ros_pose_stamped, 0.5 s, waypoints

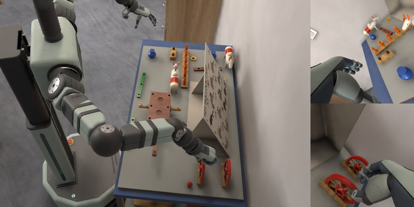R 530 -458 131, 0 0 -100, 95 -31 0, 24, tips 13 21 105, 20 58 105, 5 58 106, -9 34 56. L 467 334 183, 8 0 -100, -99 7 -8, 81, tips 13 10 103, 18 -89 104, 3 -90 105, -11 -90 102. Base. Camera 206 -950 1171, 15 60 -78, 97 -23 2
right_pose: {position: {x: 0.5297, y: -0.4583, z: 0.1307}, orientation: {x: 0.811, y: 0.585, z: 0.001, w: 0.002}}
right_gripper: {position: 0.0242}
right_thumb: {thumb_x: 0.0125, thumb_y: 0.0211, thumb_z: 0.1047}
right_index: {index_x: 0.0196, index_y: 0.0578, index_z: 0.1051}
right_middle: {middle_x: 0.0053, middle_y: 0.0579, middle_z: 0.1056}
right_ring: {ring_x: -0.0086, ring_y: 0.0337, ring_z: 0.0556}
left_pose: {position: {x: 0.4667, y: 0.3345, z: 0.1832}, orientation: {x: -0.680, y: 0.732, z: -0.028, w: 0.028}}
left_gripper: {position: 0.0806}
left_thumb: {thumb_x: 0.0126, thumb_y: 0.0103, thumb_z: 0.1033}
left_index: {index_x: 0.0177, index_y: -0.0890, index_z: 0.1043}
left_middle: {middle_x: 0.0034, middle_y: -0.0895, middle_z: 0.1053}
left_ring: {ring_x: -0.0106, ring_y: -0.0901, ring_z: 0.1021}
base: {forward: 0.0000, left: 0.0000, turn_left: 0.000}

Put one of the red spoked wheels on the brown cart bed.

right_pose: {position: {x: 0.5310, y: -0.4577, z: 0.1104}, orientation: {x: 0.811, y: 0.585, z: 0.000, w: 0.002}}
right_thumb: {thumb_x: 0.0123, thumb_y: 0.0209, thumb_z: 0.1047}
right_index: {index_x: 0.0196, index_y: 0.0573, index_z: 0.1058}
right_middle: {middle_x: 0.0053, middle_y: 0.0581, middle_z: 0.1056}
right_ring: {ring_x: -0.0086, ring_y: 0.0337, ring_z: 0.0549}
left_pose: {position: {x: 0.4666, y: 0.3346, z: 0.1831}, orientation: {x: -0.680, y: 0.732, z: -0.029, w: 0.027}}
base: {forward: -0.0001, left: 0.0001, turn_left: 0.000}
